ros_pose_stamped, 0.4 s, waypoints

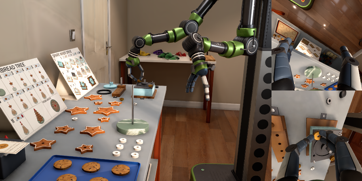R 627 -70 939, -30 -3 -95, -95 -8 30, 13, tips 0 -15 146, 12 15 147, -12 15 147. L 336 446 983, 0 0 -100, -39 92 0, 126, tips 0 75 145, 12 -74 147, -12 -74 147. Base. Camera 574 1664 1302, 4 -97 -25, -100 -4 1
right_pose: {position: {x: 0.6272, y: -0.0704, z: 0.9392}, orientation: {x: 0.728, y: -0.669, z: -0.103, w: 0.114}}
right_gripper: {position: 0.0129}
right_thumb: {thumb_x: 0.0000, thumb_y: -0.0152, thumb_z: 0.1462}
right_index: {index_x: 0.0115, index_y: 0.0146, index_z: 0.1471}
right_middle: {middle_x: -0.0115, middle_y: 0.0151, middle_z: 0.1471}
left_pose: {position: {x: 0.3361, y: 0.4463, z: 0.9831}, orientation: {x: 0.197, y: -0.980, z: 0.001, w: 0.001}}
left_gripper: {position: 0.1261}
left_thumb: {thumb_x: 0.0000, thumb_y: 0.0752, thumb_z: 0.1454}
left_index: {index_x: 0.0115, index_y: -0.0741, index_z: 0.1465}
left_middle: {middle_x: -0.0115, middle_y: -0.0741, middle_z: 0.1465}
base: {forward: 0.0000, left: 0.0000, turn_left: 0.000}

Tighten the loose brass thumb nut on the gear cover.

right_pose: {position: {x: 0.6268, y: -0.0724, z: 0.9390}, orientation: {x: 0.652, y: -0.742, z: -0.115, w: 0.101}}
right_gripper: {position: 0.0000}
right_thumb: {thumb_x: 0.0000, thumb_y: -0.0057, thumb_z: 0.1422}
right_index: {index_x: 0.0115, index_y: 0.0066, index_z: 0.1436}
right_middle: {middle_x: -0.0115, middle_y: 0.0070, middle_z: 0.1440}
left_pose: {position: {x: 0.3361, y: 0.4463, z: 0.9831}, orientation: {x: 0.197, y: -0.980, z: 0.000, w: 0.000}}
base: {forward: 0.0000, left: -0.0001, turn_left: 0.000}
